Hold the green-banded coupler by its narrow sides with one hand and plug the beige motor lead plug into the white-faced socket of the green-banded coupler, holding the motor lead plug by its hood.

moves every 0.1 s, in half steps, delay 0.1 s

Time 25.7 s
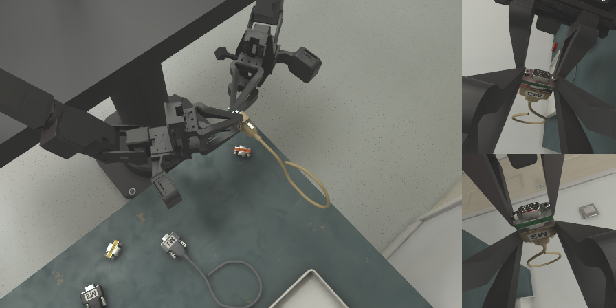C567 R509642324597497523496400503033 L501642323467499406504600498030

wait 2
R495476590495480495500 L602466477493478505500
R493476616495472495500 L635464470495470505500
R490478627497474496500 L651464468495468507500
R489478633 L659464466495466507500
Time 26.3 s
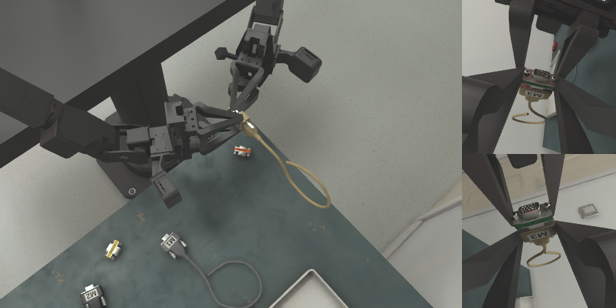C567 R509642324597497523496400503033 L501642323467499406504600498030

R488476635495468493500 L661462466
R486476636493462491500 L659462466
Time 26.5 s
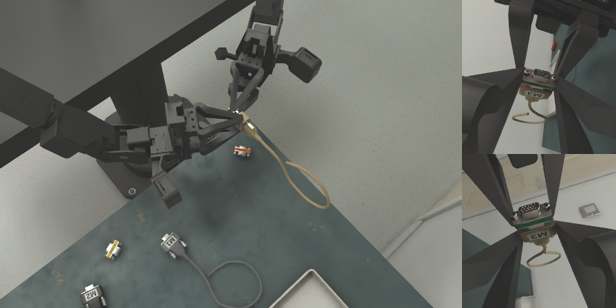C567 R509643324597497522497400503033 L501642323467500406504600499030

R488476623493466491500 L645462470493470505500
R493476606497474492500 L627462473493472505500
